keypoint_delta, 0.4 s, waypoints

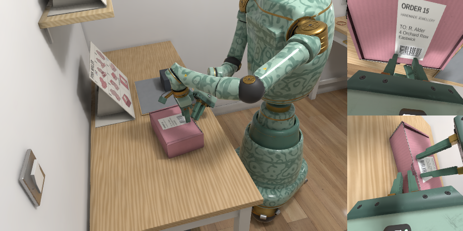R 27 762 993, -49 57 -66, -63 -75 -17, 14. L -13 732 961, 10 99 4, -29 -1 96, 40. Base. Camera 819, -5 60 80, 100 9 0

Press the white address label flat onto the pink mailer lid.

R488458562528510493514491481 L509454459491496515485505514 B500500500
